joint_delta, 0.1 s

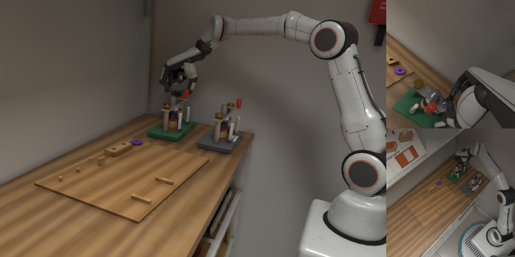R joints 21 23 73 5 62 -55, 737 -163 998, 0 0 -100, 99 17 0, 3, tips 24 49 154, 26 82 156, 9 64 89, -14 60 80, -31 59 73. Torso joints 363. Base. Camera 168 930 1276, 39 -87 -31, -90 -43 9

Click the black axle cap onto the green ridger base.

R502501503503496497497t501506498i501493497m500500500r500500500l501500500 B500500500
